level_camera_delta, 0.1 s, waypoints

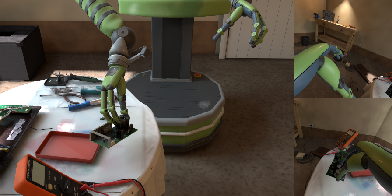R -82 520 741, 18 91 -38, -53 -23 -82, 29, tips 15 18 147, 22 62 144, 6 62 144. L 264 352 918, -49 65 -58, -64 18 75, 118, tips 15 27 141, 23 -110 144, 6 -110 144. Camera 604, -1 52 85, 100 2 0

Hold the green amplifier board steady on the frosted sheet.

R503499502500515499485t502529499i498481493m500489495 L499500500500500500500
